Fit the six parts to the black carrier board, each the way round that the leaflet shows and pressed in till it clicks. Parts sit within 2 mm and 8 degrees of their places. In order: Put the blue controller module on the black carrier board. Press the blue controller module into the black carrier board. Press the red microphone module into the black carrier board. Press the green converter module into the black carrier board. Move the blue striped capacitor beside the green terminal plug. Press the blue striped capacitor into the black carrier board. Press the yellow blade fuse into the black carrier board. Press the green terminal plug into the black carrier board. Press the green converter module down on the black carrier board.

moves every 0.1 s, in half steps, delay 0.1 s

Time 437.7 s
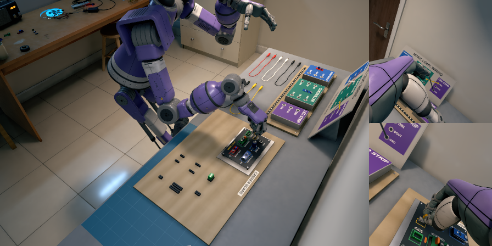C544 R569703446509599494578489438000t515541623i524554626m507554625r490542556e482697471 L574629520513548413401500485096t515512623i521394624m504394625r487393622e549672594

R500512500
R500512500
R499512502
R499514502
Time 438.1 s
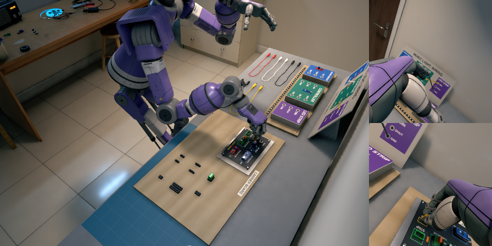C544 R569705446510599494578489439000t515541623i524554626m507554625r490542556e480697472 L574629520513548413401500485096t515512623i521394624m504394625r487393622e549672594

R497516501
R496520503
R496526503
R496530503
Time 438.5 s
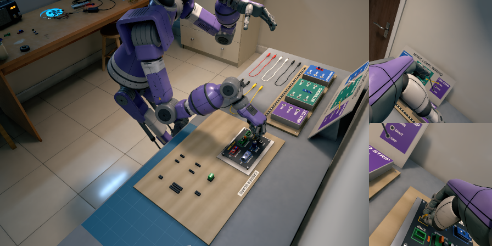C544 R569706446511599494578488439000t515541623i524554626m507554625r490542556e479698472 L574629521513548413401500485096t515512623i521394624m504394625r487393622e549672595

R496532503
R496536503
R496534503
R496536503502500505500
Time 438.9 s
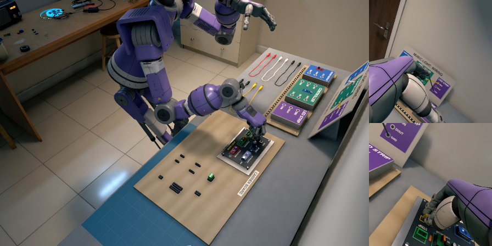C544 R569707446512599494578487439000t515541623i524554626m507554625r490542556e478698473 L574629521513548413401500485096t515512623i521394624m504394625r487393622e549672595

hold
R496534503
R497528501
R497520501
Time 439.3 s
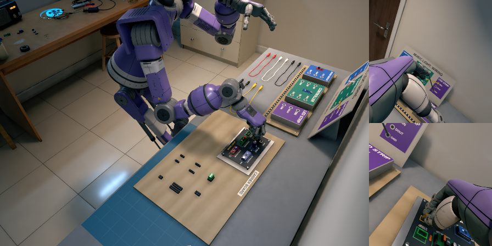C544 R569707446512599493578487438000t515541623i524554626m507554625r490542556e478698473 L574629521513548413401500485096t515512623i521394624m504394625r487393622e549672595

R498514499
R500508500
R500502500
R500500500
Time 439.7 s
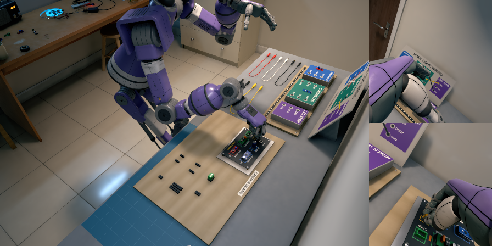C544 R569707446510599494578488438000t515541623i524554626m507554625r490542556e479698472 L574629521513548413401500485096t515512623i521394624m504394625r487393622e549672595

hold
hold
R500500500t503522490i497488495m498489494
Rt499500500i500499500m500499500
Rt500499500i500501500m500501500
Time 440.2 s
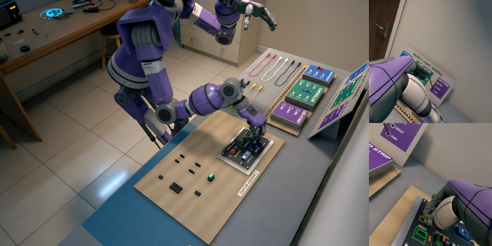C544 R569706446509599494578489438000t515540623i524554626m506555625r490542556e480698472 L574629520513548413401500485096t515512623i521394624m504394625r487393622e549672594

Rt500499500i500502500m501502500
Rt500499499i500502499m500502499
Rt500498499i500503499m500502499
Rt500497500i500504500m500503500
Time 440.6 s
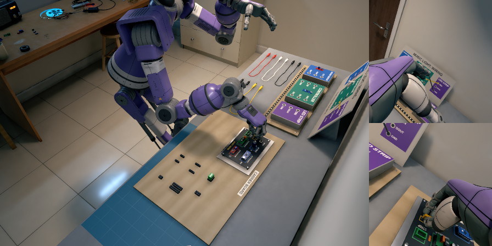C544 R569706446509599494578489438004t515538623i524557626m507557625r490542556e480698472 L574629520513548413401500485096t515512623i521394624m504394625r487393622e549672594

Rt500497500i500503500
R500494500r500499504
R500486500t500499501r500499505
R497474496i499500500r500499505
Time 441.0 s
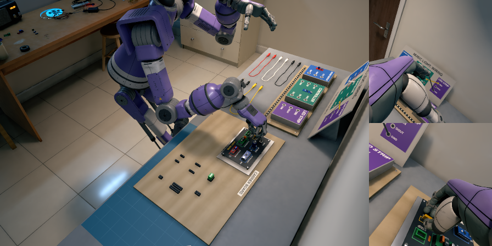C544 R569706446509599494578489438010t515535623i524560625m507560625r490542557e480698472 L574629520513548413401500485096t515512623i521394624m504394625r487393622e549672594

R491466491r500499506
R486466487r500499505
R483476483r500499504
R485486484r500500502
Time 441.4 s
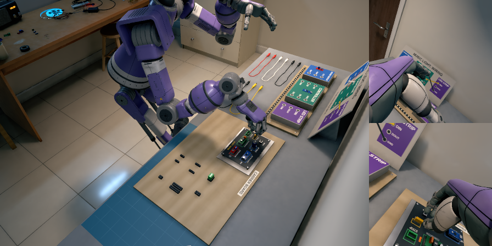C544 R566699444509599494578489438010t515534624i523560625m507560625r490540564e481696470 L574629520513548413401500485096t515512623i521394624m504394625r487393622e549672594

hold
hold
hold
Rt500498501i500502501
R500500500t500489502i500513503m499493494
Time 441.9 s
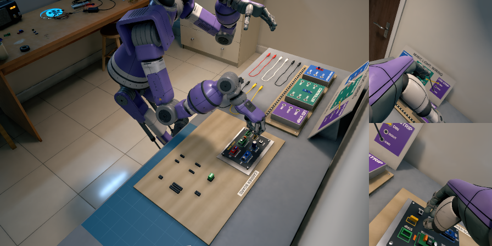C544 R565698442509599494578489438010t515534624i523560625m507560625r490540566e481696469 L574629521513548413401500485096t515512623i521394624m504394625r487393622e549672594

Rt499473502i498530502m498483475
Rt500461500i495538499m499484460
Rt500463497i495533496m500492458
Ri494519495m501499475
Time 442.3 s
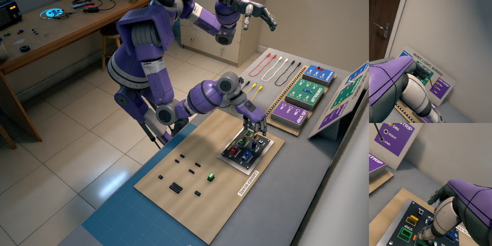C544 R565698442509599494578489438048t514504626i521594627m505542593r490540566e481696469 L574629520513548413401500485096t515512623i521394624m504394625r487393622e549672594

Ri496507497m501500490
Rm501501496
Rm500501497
Rm500501498
hold
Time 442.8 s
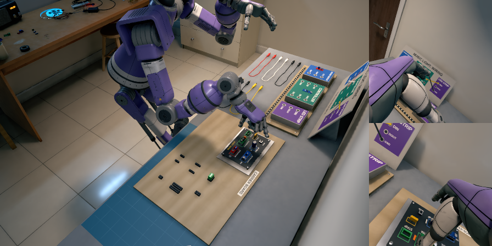C544 R565698442509599494578489438070t515488623i516601625m506544574r490540566e481696469 L574629520513548413401500485096t515512623i521394624m504394625r487393622e549672594

hold
R494490495498494499500t500505501i499500500
R486482487496486498500t500511501i499494500
R471490473491472496500t500516501i499489500
R457504460483460494500t500514501i500489500
